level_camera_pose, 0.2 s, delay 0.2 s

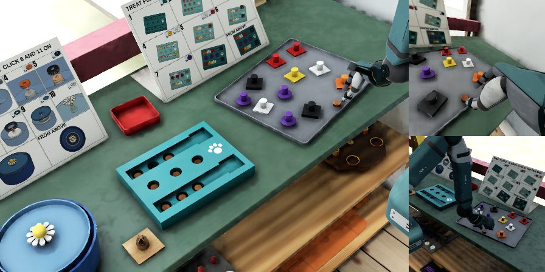R 298 913 1105, -45 88 12, 26 0 97, 18, tips 15 24 125, 16 70 126, 6 44 74. Camera 1785, -6 68 73, 100 9 0
R574728526455588512526500597018t500500500i500500500m500500500

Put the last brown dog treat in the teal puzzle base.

R571736527455588511523500597018t501500500
